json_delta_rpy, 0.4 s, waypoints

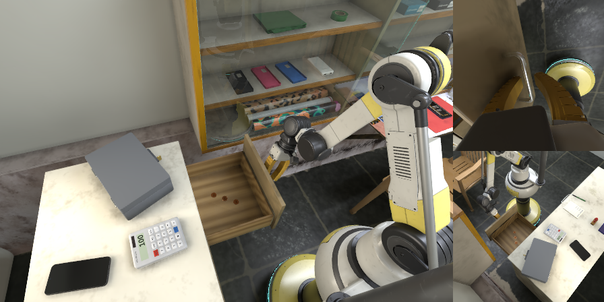R 453 108 77, -13 35 -93, -10 -93 -34, 27. Camera 59 493 906, 56 -27 -78, -41 -91 2

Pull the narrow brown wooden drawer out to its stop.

{"arm": {"position": {"x": 3.9, "y": -11.9, "z": 29.5}, "rotation": {"roll": 0.0, "pitch": 0.0, "yaw": 0.1}, "grip": 0.24}}
